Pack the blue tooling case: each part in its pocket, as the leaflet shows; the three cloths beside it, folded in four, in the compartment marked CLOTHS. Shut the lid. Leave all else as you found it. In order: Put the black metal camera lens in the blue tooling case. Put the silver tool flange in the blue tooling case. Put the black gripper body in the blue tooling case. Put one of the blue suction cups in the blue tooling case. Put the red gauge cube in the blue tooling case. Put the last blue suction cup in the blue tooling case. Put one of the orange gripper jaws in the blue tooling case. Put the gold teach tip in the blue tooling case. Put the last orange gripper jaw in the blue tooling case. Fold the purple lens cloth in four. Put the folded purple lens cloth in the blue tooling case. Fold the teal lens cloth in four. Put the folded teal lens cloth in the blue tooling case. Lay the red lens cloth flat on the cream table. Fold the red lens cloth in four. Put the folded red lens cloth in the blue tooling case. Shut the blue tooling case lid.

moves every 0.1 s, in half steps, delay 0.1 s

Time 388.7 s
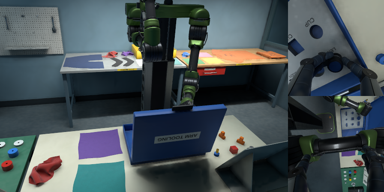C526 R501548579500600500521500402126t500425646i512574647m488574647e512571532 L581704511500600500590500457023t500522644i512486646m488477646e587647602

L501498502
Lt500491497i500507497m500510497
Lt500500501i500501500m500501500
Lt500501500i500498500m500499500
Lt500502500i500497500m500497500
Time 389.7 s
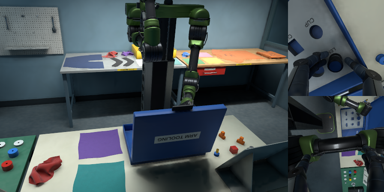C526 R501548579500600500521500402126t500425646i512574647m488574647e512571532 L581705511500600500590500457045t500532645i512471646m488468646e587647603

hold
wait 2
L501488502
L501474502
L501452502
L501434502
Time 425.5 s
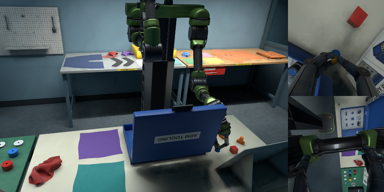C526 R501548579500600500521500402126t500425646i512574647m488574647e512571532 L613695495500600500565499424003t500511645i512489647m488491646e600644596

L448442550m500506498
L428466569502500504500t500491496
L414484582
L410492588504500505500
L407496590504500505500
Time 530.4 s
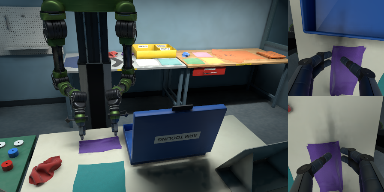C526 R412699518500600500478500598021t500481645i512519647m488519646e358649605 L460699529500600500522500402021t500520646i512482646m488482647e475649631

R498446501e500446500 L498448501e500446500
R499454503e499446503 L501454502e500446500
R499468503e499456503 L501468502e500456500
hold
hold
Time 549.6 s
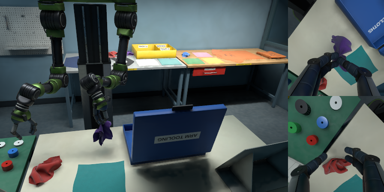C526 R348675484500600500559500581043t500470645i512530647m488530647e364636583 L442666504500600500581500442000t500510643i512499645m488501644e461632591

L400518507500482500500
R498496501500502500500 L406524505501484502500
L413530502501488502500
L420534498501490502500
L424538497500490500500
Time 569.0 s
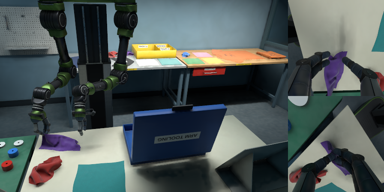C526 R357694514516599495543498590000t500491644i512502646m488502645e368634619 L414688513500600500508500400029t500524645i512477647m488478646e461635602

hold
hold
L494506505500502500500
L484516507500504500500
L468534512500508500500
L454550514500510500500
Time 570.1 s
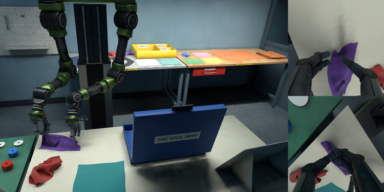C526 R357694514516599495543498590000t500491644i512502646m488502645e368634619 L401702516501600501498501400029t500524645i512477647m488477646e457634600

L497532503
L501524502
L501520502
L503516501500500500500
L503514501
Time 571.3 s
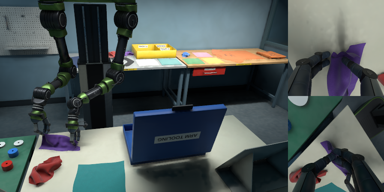C526 R357694514516599495543498590000t500491644i512502646m488502645e368634619 L400710516500600500498500400028t500523645i512477647m488477646e455633598

Li500505500m500504500
Lt500496500i500505500m500504500
Li500505500m500504500
Lt500496501i500505500m500504500
Li500505500m500504500
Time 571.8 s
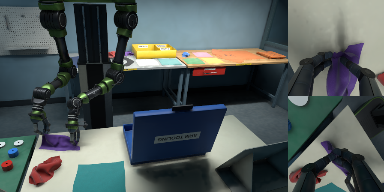C526 R357694514516599495543498590000t500491644i512502646m488502645e368634619 L400710516500600500498500400017t500518645i512484647m488483646e455633598

Lt500496500i500505500m500504500
Lt500495500i500505500m500504500
Lt500495500i500505500m500505500
Lt500495500i500505500m500505500
Lt500500499i500506500m500505500
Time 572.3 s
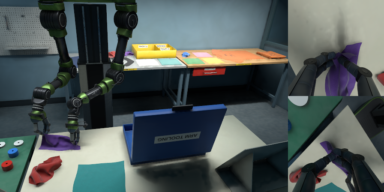C526 R357694514516599495543498590000t500491644i512502646m488502645e368634619 L400710516500600500498500400007t500513646i512491647m488488647e455633598

Lt500501500i500506500m500505500
Li500506500m500505500
Lm500506500
Lm500506499
Lt500495498i500507497m500505497
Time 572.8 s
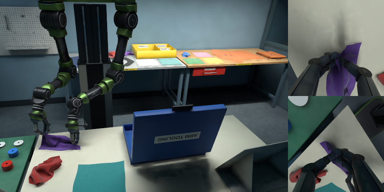C526 R357694514516599495543498590000t500491644i512502646m488502645e368634619 L400710516500600500498500400000t500513645i512497648m488494647e455633598

Lt500483492i500515492m500513493
Lt500473485i500523486m500520488
Lt500471483i500525484m500521487
hold
hold
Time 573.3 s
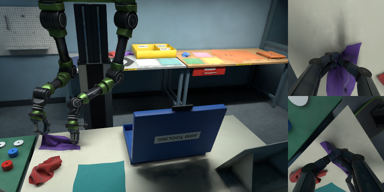C526 R357694514516599495543498590000t500491644i512502646m488502645e368634619 L400710516500600501498501400000t500511644i512499647m488500645e455633598

hold
R501496502 L503492503
R500492500 L506480504
R502488499 L510466502500498500500
R502486499 L510456502
R503486501 L512452501500498500500
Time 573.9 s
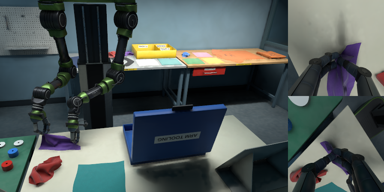C526 R357693514516599495543498590000t500491644i512502646m488502645e368634619 L401708516500600501498501400000t500511644i512499647m488500645e456634599

R503486501501500502500 L509450500500498500500
R504484498 L511450500
R503480497501498502500 L512450501500498500500
R508470494501496502500 L513450501500498500500
R515460493502494504500 L518450501500496500500
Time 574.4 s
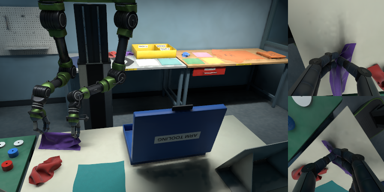C526 R357690514515599495542498591000t500491644i512502646m488502645e367635618 L403697516500600501499501400000t500511644i512499647m488500645e458634600

R525454491501492506500 L526448499
R535454489501488508500 L537450499499494498500
R547460488501484508500 L549452496499494498500
R555466486501482508500 L557456496500492500500
R560472486501480508500 L564458496500492500500
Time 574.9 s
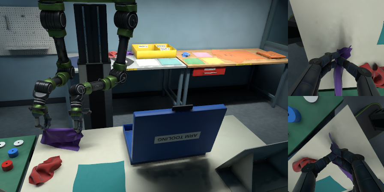C526 R362682511511599497536499593000t500491644i512502646m488502645e365635615 L409687516500600500503500400000t500511644i512499647m488500645e460635602

R562474488501480508500 L564460496500492500500
R565476489501478508500 L566460495500492500500
R565476489501478508500 L567460494500492500500
R568476485501478508500 L567462494500492500500
R570478484501476508500 L569468493499492498500
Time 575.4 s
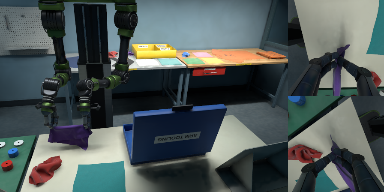C526 R375676508505600499522500598000t500491644i512502646m488502645e362636610 L422678514499600500509500400000t500511644i512499647m488500645e464636605

R573480483501476506500 L571472492499492498500
R573484483500476504500t500528483 L572478490499492498500
R574488480499478503500 L572482490500492500500
R573492478501478502500 L573488487500492500500
R573492478500476500500 L573492487500492500500
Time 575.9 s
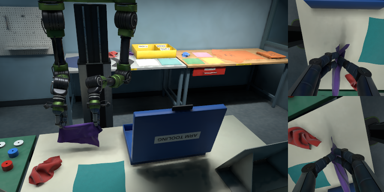C526 R390673504500600500505500600000t500491644i512502646m488502645e363637601 L437673512500600500514500401000t500511644i512499647m488500645e467636607

R573494476500476500500 L573494487500492500500
R572494479499478498500 L570494486499492498500
R568496481499478498500 L567496488499494498500
R556496484499482498500 L554496489499494498500
R543496488500486500500 L541496493
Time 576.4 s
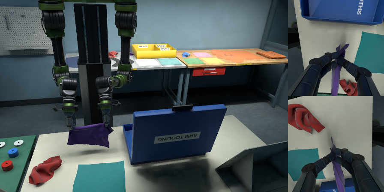C526 R406672499500600500488500599000t500491644i512502646m488502645e366637591 L452672509500600500520500402000t500511644i512499647m488500645e469637607

R525496493 L524498496
L511498500
hold
R499500503499500498500
hold
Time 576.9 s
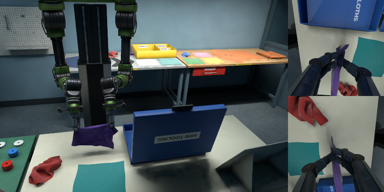C526 R412671497499600500482500598000t500491644i512502646m488501645e369637588 L458671507500600500522500402000t500511644i512499647m488500645e470637607

hold
hold
hold
hold
hold
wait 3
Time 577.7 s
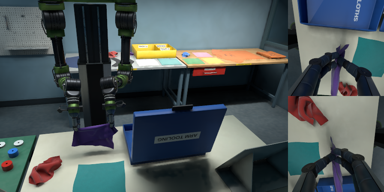C526 R411671497500600500482500598000t500491644i512502646m488501645e368637588 L458671507500600500522500402000t500511644i512499647m488500645e470637607

hold
hold
hold
hold
hold
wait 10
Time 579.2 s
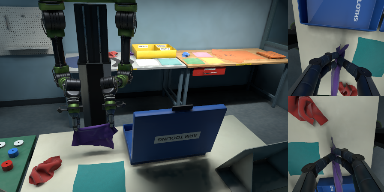C526 R411671497500600500482500598000t500491644i512502646m488501645e368637588 L458671507500600500522500402000t500511644i512499647m488500645e470637607

hold
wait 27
R503504492 L503504492
R507510482 L507510482
R511518466 L514520467
R514526459 L520526461m500519489
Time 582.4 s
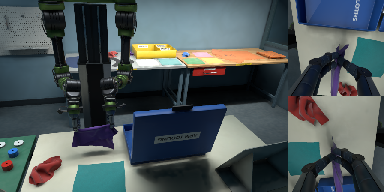C526 R412673495500600500482500598000t500491644i512502646m488501645e369637587 L458672505500600500522500402000t500511644i512499647m488500645e470636606

R516534458 L521534460
R515542465 L520540467
R509546485 L511548486
R501552506 L502550505
R494550527 L496550526
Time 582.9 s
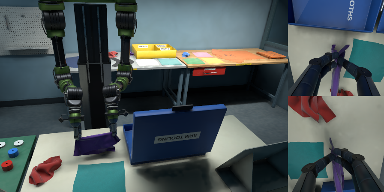C526 R415681488500600500482500598000t500491644i512502646m488501645e372636581 L462681498500600500522500402000t500511644i512499647m488500645e470635601

R493548538 L493548538
R490544546 L492544545
R491542548 L491542548
R489540549 L489540549
R489540549 L489540549
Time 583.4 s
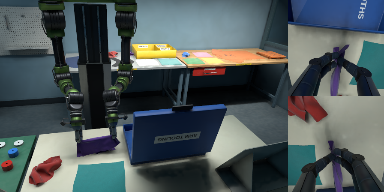C526 R413691496500600500482500598000t500491644i512502646m488501645e369637588 L461691506500600500522500402000t500511644i512499647m488500645e471637608

R489540549 L490540551
R489540549 L489538549
R489540549 L489538549
R489538549 L489540549
R487538550 L490540551
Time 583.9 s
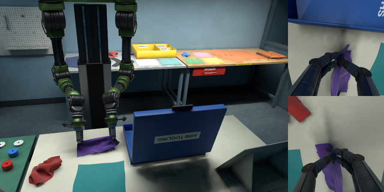C526 R411700506500600500482500598000t500491644i512502646m488501645e364637596 L458699516500600500522500402000t500511644i512499647m488500645e472637617

R488538551 L490538551
R489536553 L489534553
R489532553 L489530553
R489524549 L489524549
R491516539 L491518539
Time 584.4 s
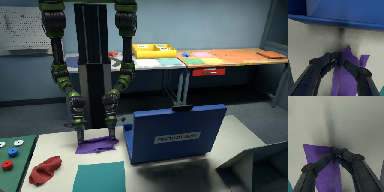C526 R409707516500600500482500598000t500491644i512502646m488501645e359637604 L456707527500600500522500402000t500511644i512499647m488500645e474637626

R494510525 L496510526
R497504512 L497504512
hold
hold
hold
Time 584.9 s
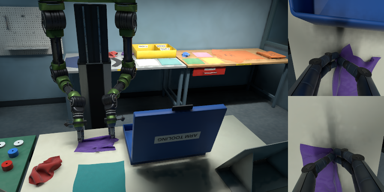C526 R408709520500600500482500598000t500491644i512502646m488501645e356636607 L455709531500600500522500402000t500511644i512499647m488500645e476637629

Lt500473484
Rt500521487i500484490m500486491 Lt500479488i500517489m500512492
Rt500505496i500501497m500502498 Lt500494496i500499496m500496498
Rt500490501i500516500m500517501 Lt500508501i500483500m500482502
Rt500486502i500518501m500519502 Lt500513502i500481500m500479502
Rt500485503i500517502m500518502 Lt500515503i500482501m500481502
Rt500493501i500508501m500508501 Lt500507502i500491501m500491501
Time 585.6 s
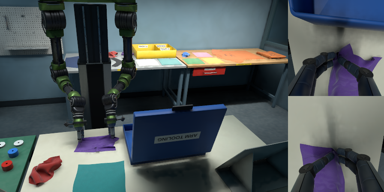C526 R408709520500600500482500598013t500484644i512514646m488514646e356636607 L455709531500600500522500402012t500516644i512487646m488487646e476637629

Ri500502500 Li500497500m500498500
Rt500501500 Lt500499500m500501500
Li500501500
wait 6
R499488503 L501490502
R498478501 L501478502
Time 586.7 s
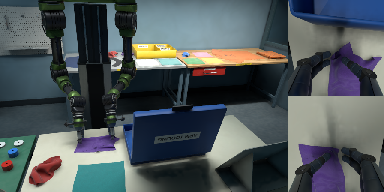C526 R408709520500600500482500598027t500478646i512521646m488522647e356636607 L455709531500600500522500402027t500522646i512479647m488479646e476637629

R497462499 L503462501
R498450495 L505450498
R498436481500502500500 L513436485
R499428468 L521428473
R499424448500504500500 L530424454
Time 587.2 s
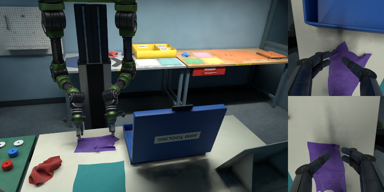C526 R407700519500600500482500598027t500478646i512521646m488522647e356636608 L456700530500600500522500402027t500522646i512479647m488479646e476637630

R502426436500506500500 L536426442
R502432431501506502500 L534432439
R502442440501506502500 L531442447
R502456455 L524456461
R500468471 L516468473
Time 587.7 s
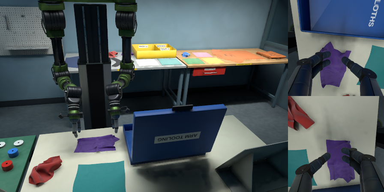C526 R407686505500600500486500599027t500478646i512521646m488522647e363637599 L463686518500600500522500402027t500522646i512479647m488479646e473637621

R501480487 L510480487
R499490494
hold
hold
hold
R499508503500502500500 L494510496
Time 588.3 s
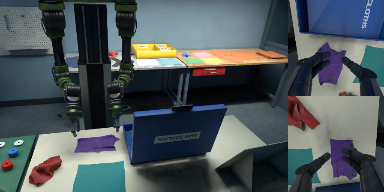C526 R408683502500600500486500599027t500478646i512521646m488522647e365637595 L465682515500600500522500402027t500522646i512479647m488479646e472637618

R498518501 L490520491500504500500
R498536501500504500500 L480540480500506500500
R497552497499506498500 L474556470500510500500
R496570495499506498500 L468572464500510500500
R494582496500506500500 L469580466500510500500
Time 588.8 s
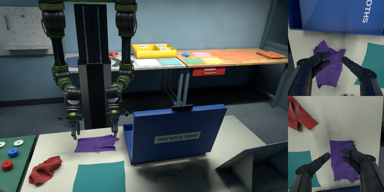C526 R407689502500600500489500599027t500478646i512521646m488522647e365637595 L462690511500600500518500402027t500522646i512479647m488479646e472637615

R497580497500506500500 L475576474501508502500
R497568499 L485566487
R498556501500502500500 L493552494
R499546503 L498546501
R501536502 L501536502
